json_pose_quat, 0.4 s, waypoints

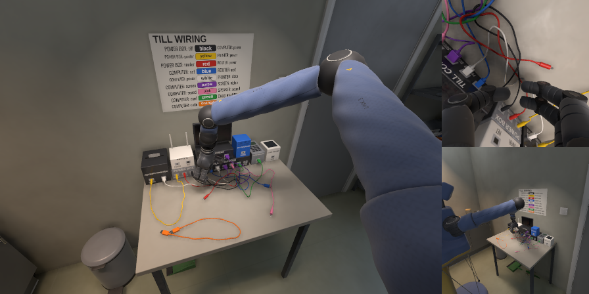R 831 -157 885, 19 5 -98, -75 65 -11, 17, tips 0 -20 159, 15 19 160, -15 19 160. Base. Head -17 32. Camera 143 -32 1501, 81 -24 -54, -29 -96 0
{"arm": {"position": [0.831, -0.157, 0.885], "rotation": [0.098, -0.415, 0.904, -0.015], "gripper": 0.017, "thumb": [0.000, -0.020, 0.159], "index": [0.015, 0.019, 0.160], "middle": [-0.015, 0.019, 0.160]}, "base": [0.000, 0.000, 0.000], "head": [-0.296, 0.561]}

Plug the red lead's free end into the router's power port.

{"arm": {"position": [0.805, -0.155, 0.887], "rotation": [0.081, -0.709, 0.698, 0.055], "thumb": [0.000, -0.021, 0.159], "middle": [-0.015, 0.018, 0.160]}, "base": [0.000, 0.000, -0.001]}
